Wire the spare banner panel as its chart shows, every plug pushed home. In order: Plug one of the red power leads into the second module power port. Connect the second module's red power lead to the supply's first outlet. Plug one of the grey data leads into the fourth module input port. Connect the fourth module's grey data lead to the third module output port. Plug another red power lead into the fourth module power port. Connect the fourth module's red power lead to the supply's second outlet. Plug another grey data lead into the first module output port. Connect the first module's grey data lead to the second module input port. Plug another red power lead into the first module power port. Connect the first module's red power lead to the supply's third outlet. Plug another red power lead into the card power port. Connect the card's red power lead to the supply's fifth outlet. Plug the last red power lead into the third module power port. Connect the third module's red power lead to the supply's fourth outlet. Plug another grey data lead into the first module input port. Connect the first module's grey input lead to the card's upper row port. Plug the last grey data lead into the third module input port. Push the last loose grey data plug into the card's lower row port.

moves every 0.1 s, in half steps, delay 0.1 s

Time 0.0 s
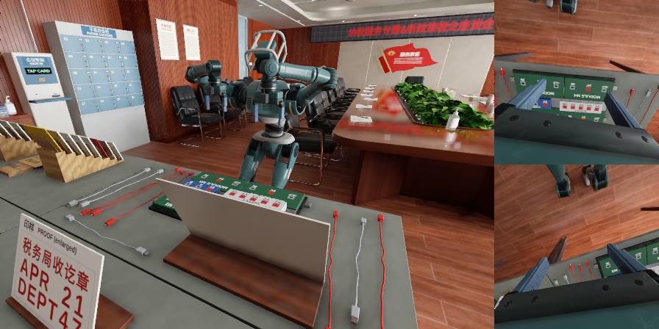C523 R457555575500600499582500443110e417512637 L521557503500600500583500444110e588515533

hold
B501501500
B505504501
B510509503
B515514504
B520518505
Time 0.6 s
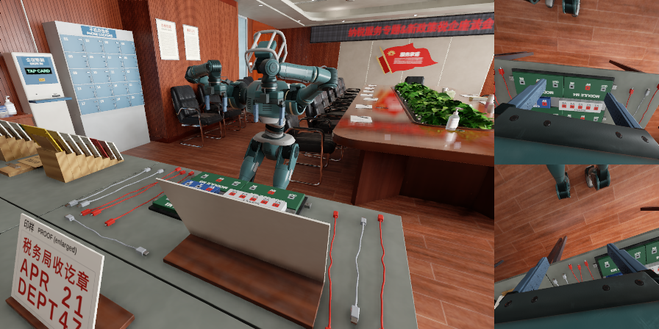C523 R458555570500600499583500444110e417512632 L523556498500600500583500444110e590515528

B524522506
B528526507
B532530508
B535532509
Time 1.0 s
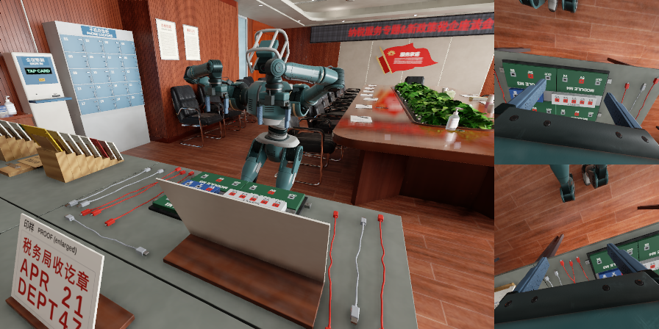C523 R461555556500600499584500445110e420512614 L527556485500600500584500446110e594515514

B538535510
B539536511
B541538511
B542539511
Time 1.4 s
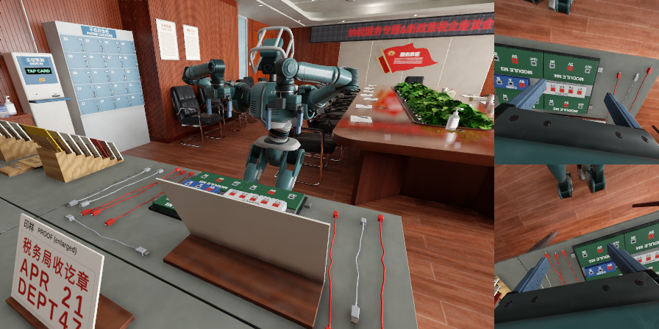C523 R467555532500600499585500448110e424512588 L535557463500600500586500448110e602515494

B543540511
B542539511
B542539511
B540537511
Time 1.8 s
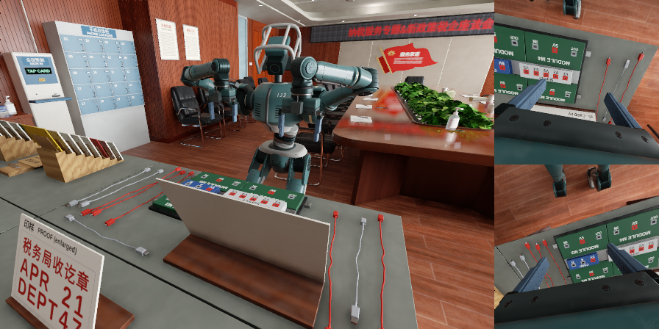C523 R475555505500600499587500450110e430512561 L545557439500600500587500451110e610515472

B539536511
B537534510
B533531509
B530528508
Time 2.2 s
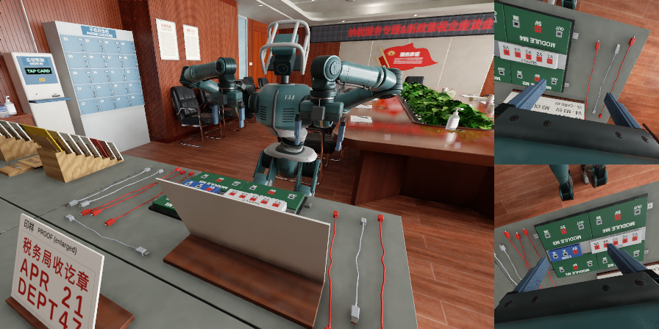C523 R482555482500600500588500453110e435512537 L554557417500600500589500454110e618515453

B526524507
B522520505
B518516504
B513511503
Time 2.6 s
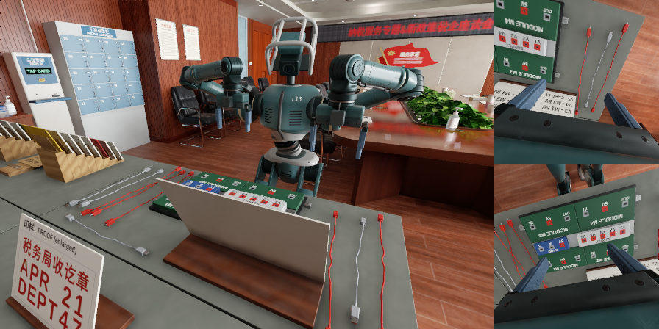C523 R487555467500600500589500455110e439512522 L560557404500600500589500455110e623515442

B508507502
hold
hold
hold
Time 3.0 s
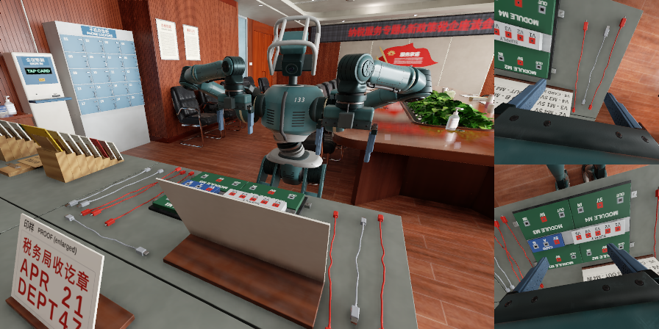C523 R489555463500600499589500455110e440512519 L562557400500600500590500456110e624515439

hold
hold
L505500510500492500460
L512500522502480499460
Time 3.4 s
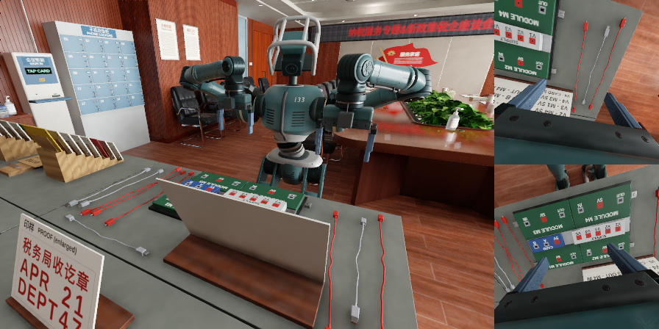C523 R488555463500600499589500455110e440512519 L562557401500600500590500457106e625515440

L523500542505464497460
L531500557506450495460
L539500572506438495460
L542498582506430494460e556498529
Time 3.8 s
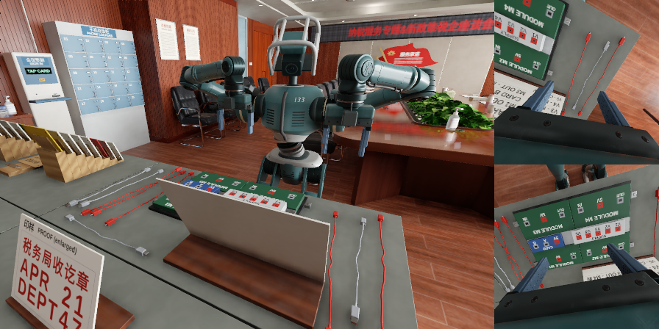C523 R488555463500600499589500455110e440512519 L567557410502600503599499484074e633515443

L543498584506428494463e553498533
L543498584507426492500e551502532
L543500584507426490500e549508532
L543500584507426490500e547510531
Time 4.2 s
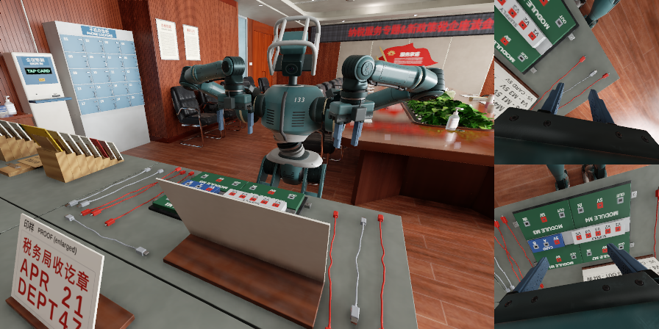C523 R488555463500600499589500455110e440512519 L577557430504599509591492541034e644516450

L543500584505428489500e547516531
L541502577506428487500e541516529
L532514560505428485500e531514522
L520530537505428485500
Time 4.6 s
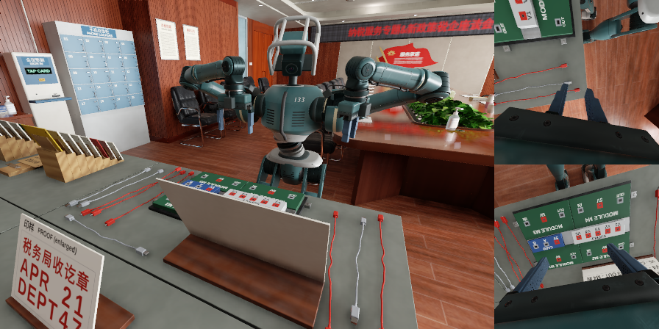C523 R489555463500600499589500455110e440512519 L585558446507599515557484580033e653519456

L507550511505428485500
L498566487503428484500
L489576474501428482500e482500482
L485582468502428480500e475502473
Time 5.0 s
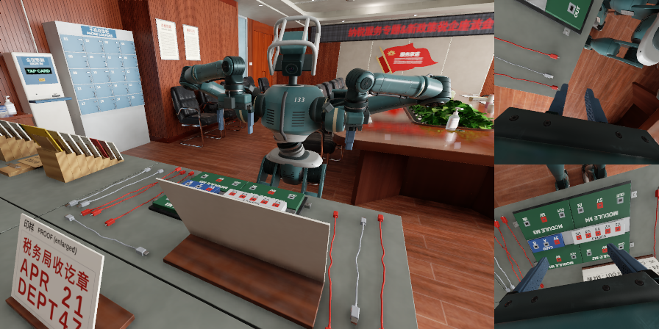C523 R489555463500600499589500455110e440512519 L586568445508597521514478597033e652521454

L485584468500430479500e474514469
L486586471500430479500e473532465
L487586473498430479500e474534467
L487586475498430479500e472530469
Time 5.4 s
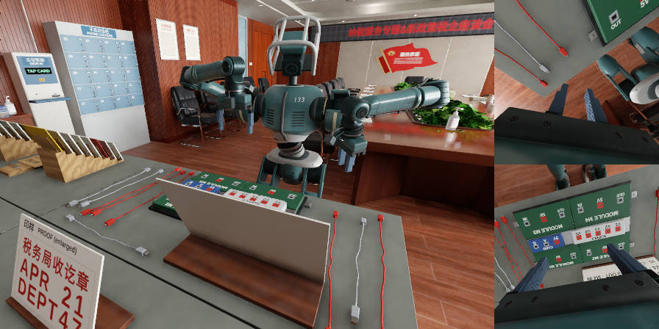C523 R488555463500600499589500455110e440512519 L583586439511596527462479590033e646526447

L488588478497430476500e471530470
L489586480497432476500e469532472
L491578481497438476500e468530474
L491568483498446480500e472532477
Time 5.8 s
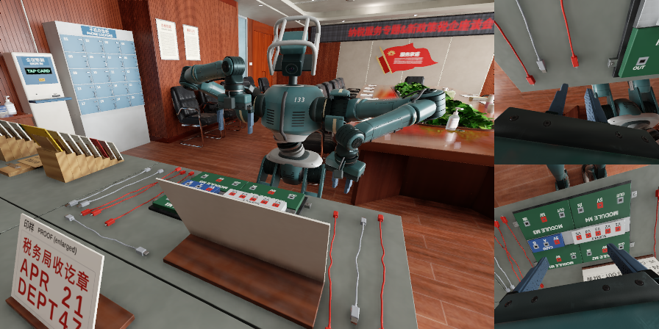C523 R488555463500600499589500455110e440512519 L580604435513594532421491560033e639532441

L493552488498460487500e480532483
L496536493498474491500
L497516497499486496500
hold
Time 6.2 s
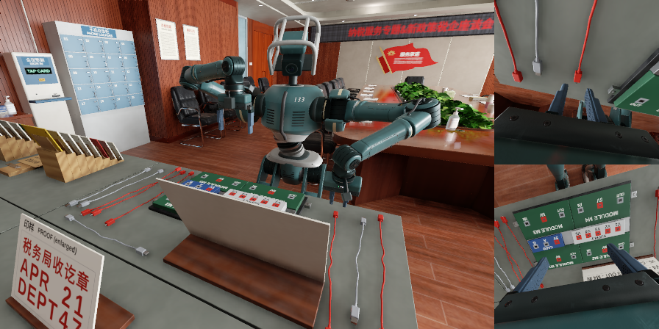C523 R489555463500600499589500455110e440512519 L579614432514593535407499538033e636537438

hold
hold
L501504502505500497500
L503512505514500494500
L504522507526500489500
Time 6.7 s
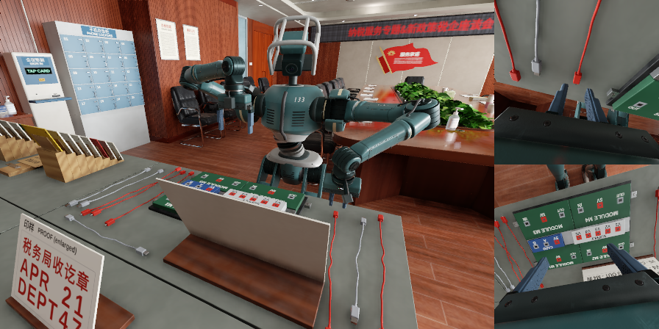C523 R489555463500600499589500455110e440512519 L579615433515591538407500536033e635537437

L505530510535498488500
L505534512538498486500
L505534512536498486500
L504528507524498489500
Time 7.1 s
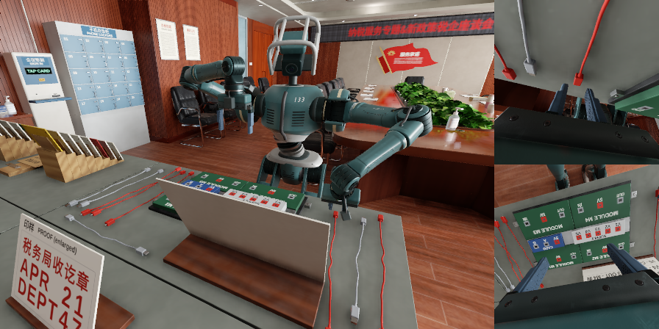C523 R489555463500600499589500455110e440512519 L580621435522578559406499535033e625544433

L503524505514498494500
L501518502
L500512500502500501467
L501506498500500500500
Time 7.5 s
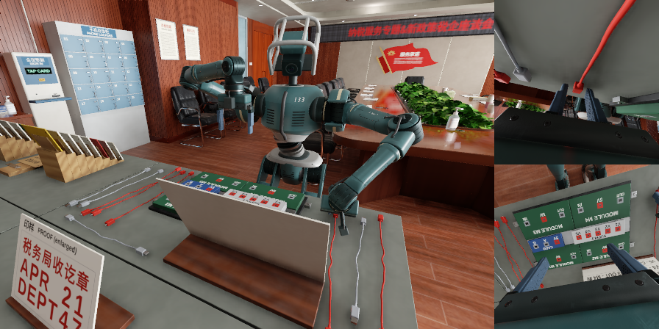C523 R489555463500600499589500455110e440512519 L580626435524571567406499534031e622548432

hold
hold
hold
hold
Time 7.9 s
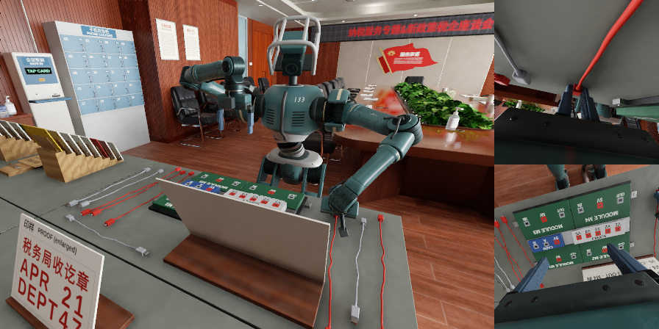C523 R488555463500600499589500455110e440512519 L580626435524571567406500534015e621548432

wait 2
L500492500
L500482500499502502500
L501464498500504508500
L502446494499506516500
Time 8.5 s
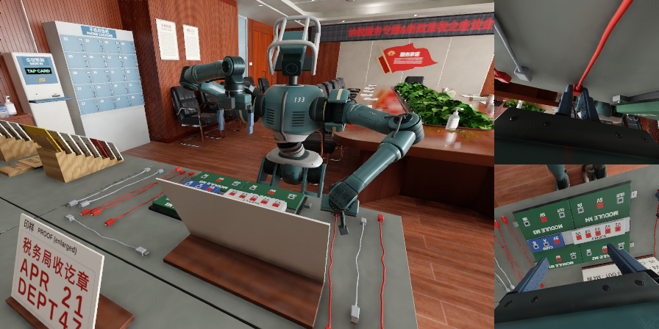C523 R488555463500600499589500455110e440512519 L580622435523571566407498536015e623546432

L503424490498510529500
L506412487497512537500
L508406486495516544500e565466532
L507404485494520548500e564472536
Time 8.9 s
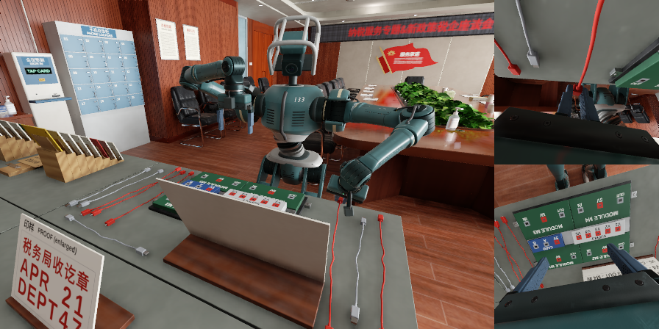C523 R489555463500600499589500455110e440512519 L582605433510578562414476544015e636539438

L507400485492522548500e558478536
L507400483490522547500e550486534
L507400483488522547500e548488535
L507402483486522546500e542492534
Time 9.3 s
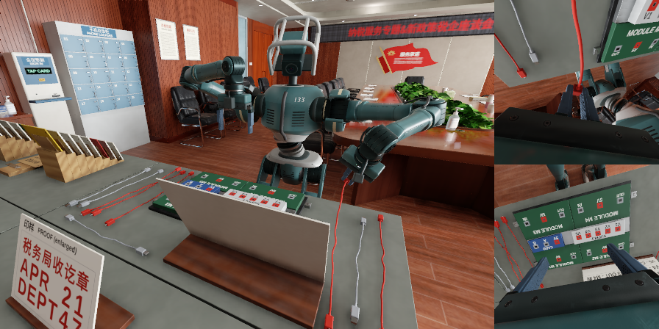C523 R489555463500600499589500455110e440512519 L583584429491583555435453560015e647536445

L507400483484522545500e533490529
L507400483480522544500
L507400483478522544500
L507400483477522543500
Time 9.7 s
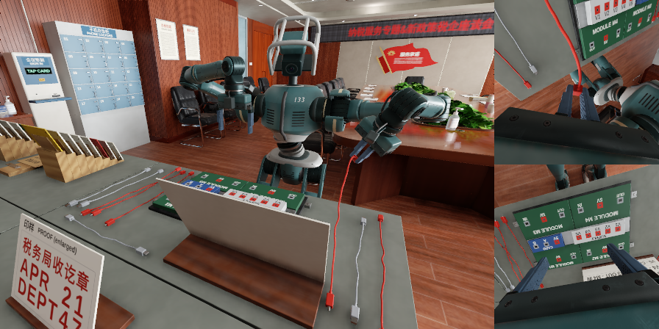C523 R488555463500600499589500455110e440512519 L585563426472584546463446575015e653534451

L508398481473522540500
L506398481471522539500
L506400481470522537500
L507400483468522536500
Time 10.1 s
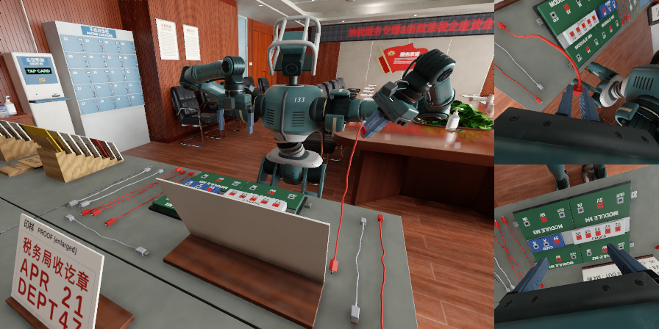C523 R488555463500600499589500455110e440512519 L586542422454582535491457590015e655532453

L507398483466520536500e500478506
L508396481464520535500e496472505
L508404481464518531500
L507416483465516527500
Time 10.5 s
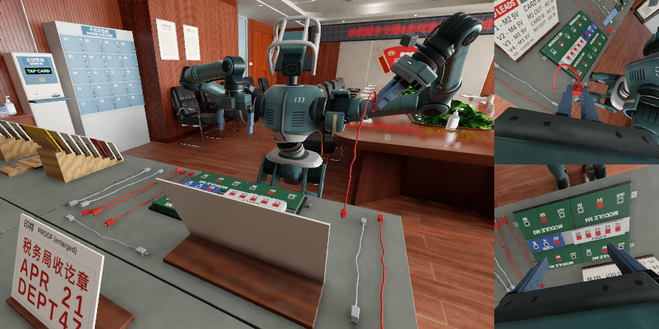C523 R488555463500600499589500455110e440512519 L588518418438575521514485598015e654527454

L506448487470514522500
L505486491478510516500
L504532493489504509500
L501556496494502505500
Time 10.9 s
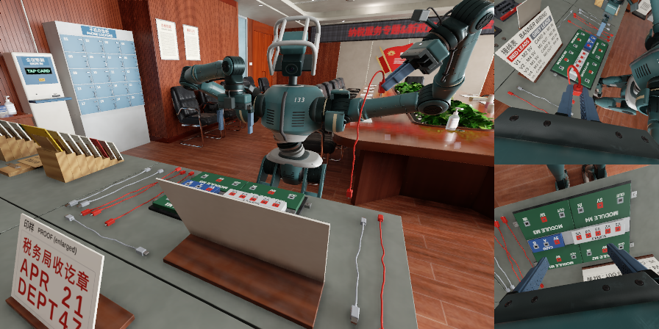C523 R488555463500600499589500455110e440512519 L589516417431571515521500598015e656529455

L500544500
hold
L500502500
hold
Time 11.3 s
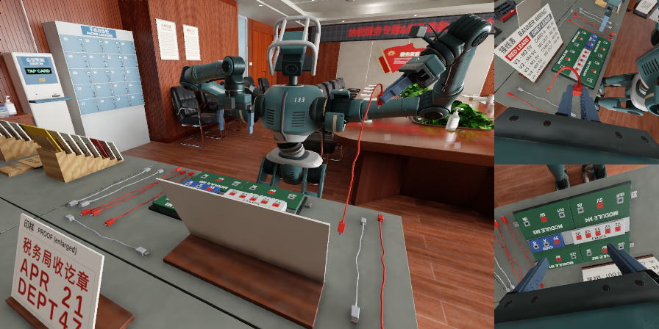C523 R488555463500600499589500455110e440512519 L589522417431571514521501598015e658532457

hold
L500534500
L500568500
L500586500
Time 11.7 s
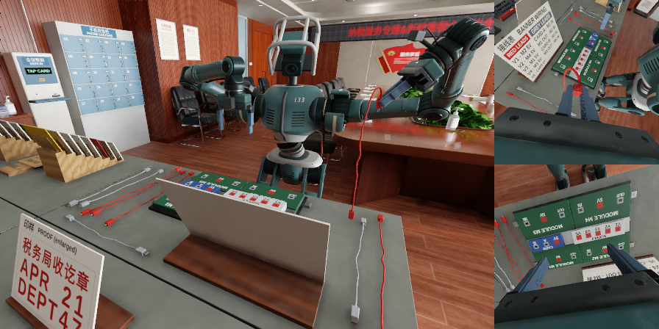C523 R488555463500600499589500455110e440512519 L589529417431571514521501598015e660535458

L496582501
L479578500
L462570501
L441564501
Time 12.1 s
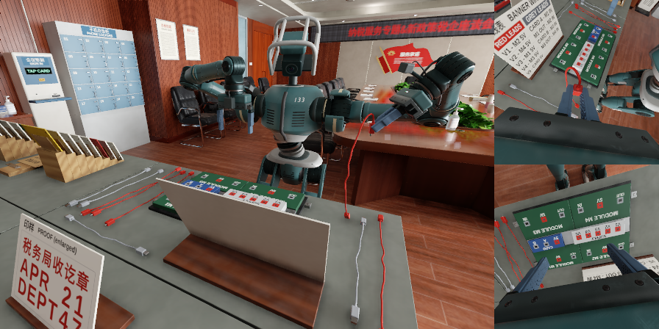C523 R489555463500600499589500455110e440512519 L585545417431571515521500598015e663540462

L427558501
L416554500
L414552501e475488472
L414552501e472486469
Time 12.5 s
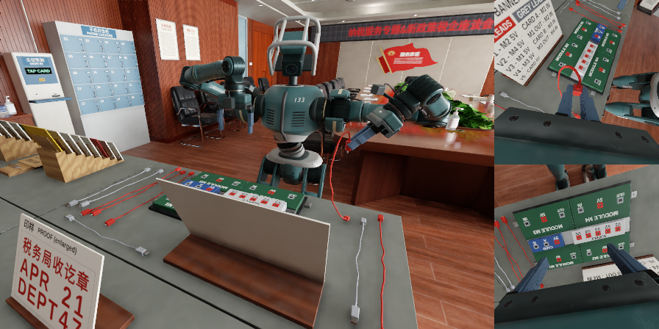C523 R488555463500600499589500455110e440512519 L568557417431571515521500598015e659539457

L414552501
L412554501
L412552501
L412554501
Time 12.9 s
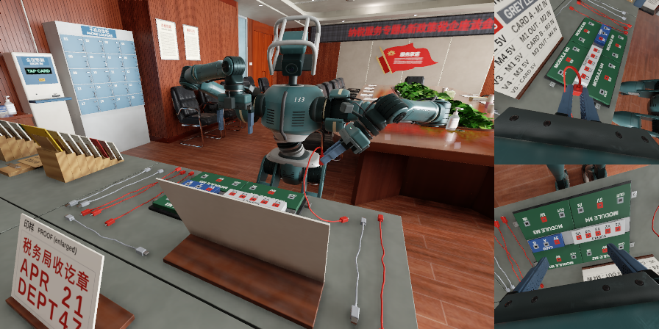C523 R489555463500600499589500455110e440512519 L550568417431571515521500598015e651538448

L412554501
L413552499e439496459
L412552501
L413550499
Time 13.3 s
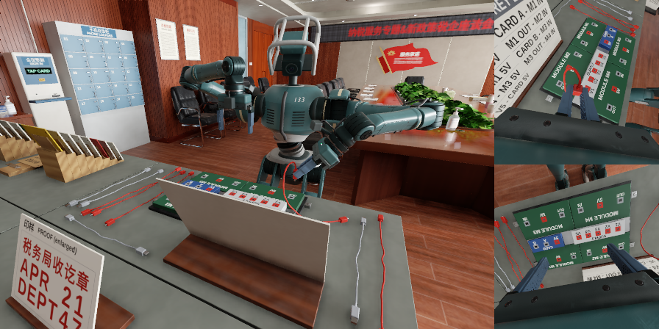C523 R488555463500600499589500455110e440512519 L532579417431571515521500598015e638538439

L412552501
L414552501
L414554501
L416554500
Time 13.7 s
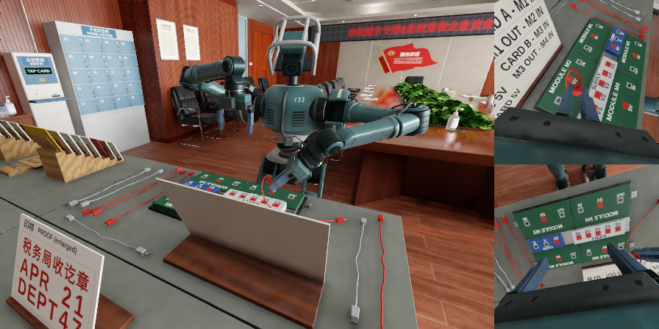C523 R489555463500600499589500455110e440512519 L513590417431571515521500598015e622541432

L421558499
L437562500e435526489
L454568501e448526493
L475564499
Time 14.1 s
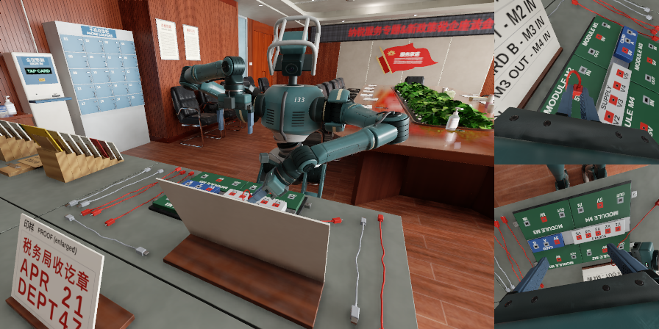C523 R488555463500600499589500455110e440512519 L500603417431571515521500598015e607546429

L490560499
L500540500
L500524500
L501510498
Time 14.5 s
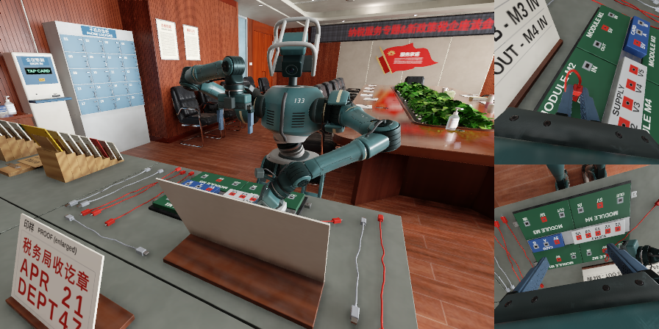C523 R489555463500600499589500455110e440513519 L498613417431571515521500598015e605551429

hold
hold
hold
L500502500
L500506500
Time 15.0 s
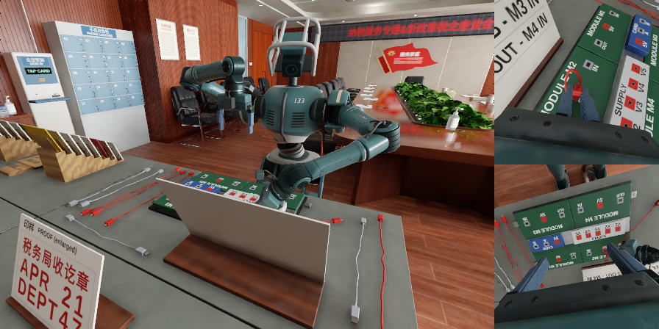C523 R489555463500600499589500455110e440513519 L498613417431571515521500598015e605552429

L500510500502500501500
L500510500
L500510500
L500510500
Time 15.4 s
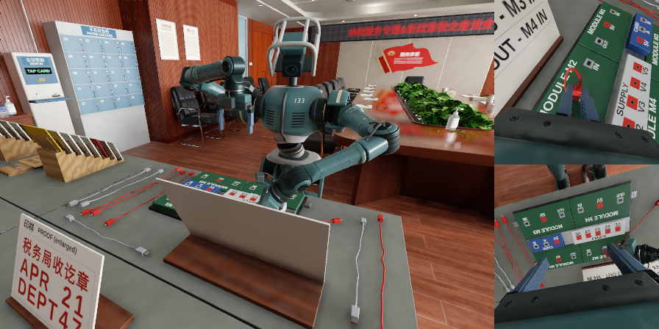C523 R489555463500600499589500455110e440513519 L498615417431570515521499598015e604553429

L500512500
L502516501
L502520501
L502524501
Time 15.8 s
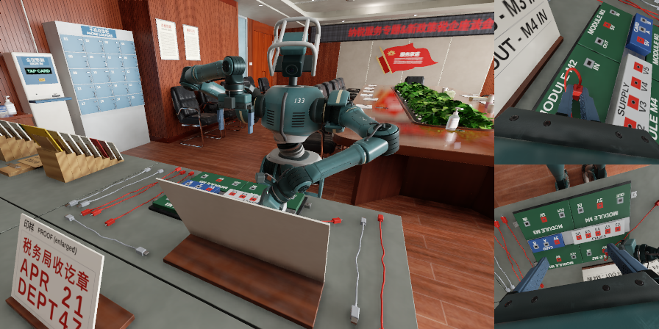C523 R489555463500600499589500455110e440513519 L498616417430570515521500598015e605554429

L499524502
L499528502
L499532502
L499534502
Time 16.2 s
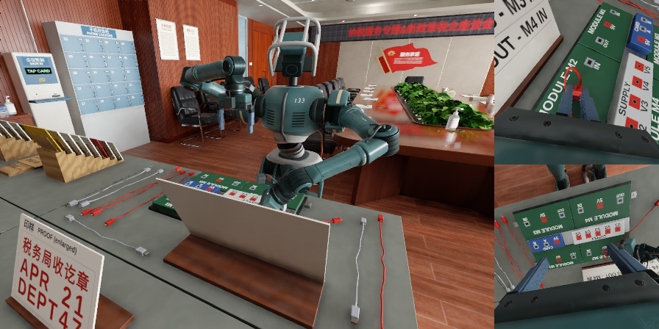C523 R489555463500600499589500455110e440513519 L498617417429569515520500598015e605555430

L499530502
hold
hold
L499514502
L499504502499500496515
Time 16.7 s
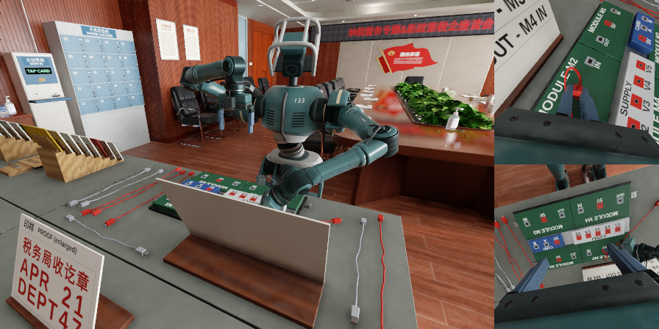C523 R489555463500600499589500455110e440513519 L498617417430569515520499598015e605556429

L499500502
hold
hold
L501498498
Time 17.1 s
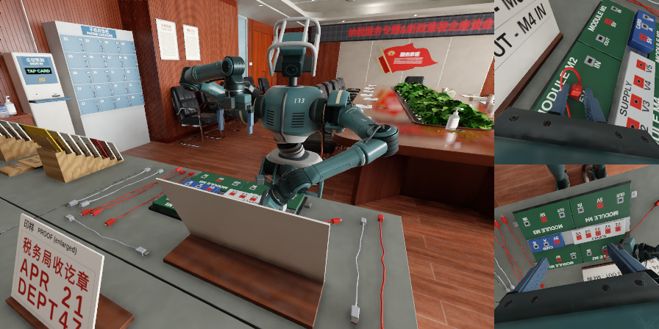C523 R488555463500600499589500455110e440513519 L498617417431571515521499598030e604555429

L507492498
L518480495
L536460492
L549442490501500498503
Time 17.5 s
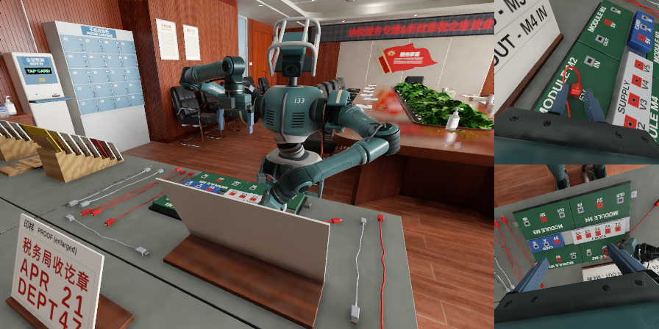C523 R488555463500600499589500455110e440513519 L502613416431571515520499598030e608552429

L564426488
L577422488502500494500
L592434494505496483500
L601452504507492469500e556436521
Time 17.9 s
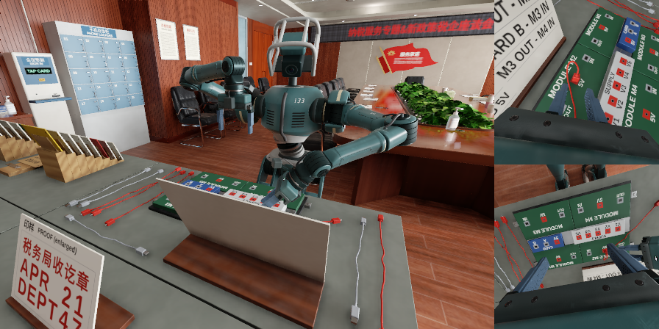C523 R489555463500600499589500455110e440513519 L515599414433573515520498598033e623543432

L614476516509488450500e544434522
L627492524510484438500e530442519
L634510528509480430500e520452517
L636520529506478426500e511458514
